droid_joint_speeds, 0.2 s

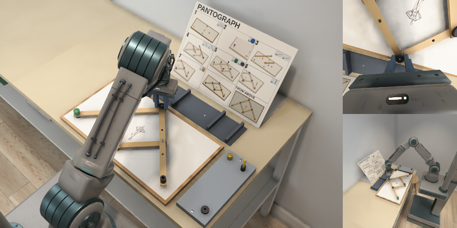R joints 0 43 28 99 -27 45 -160, 559 179 854, 0 0 -100, -36 93 0, 23. Torso joints 497. Camera -96 -452 1853, 49 44 -76, 65 -76 -2

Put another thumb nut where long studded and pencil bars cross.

[-0.07, -0.03, -0.10, 0.01, 0.09, -0.03, 0.32, 0.89, 0.000]
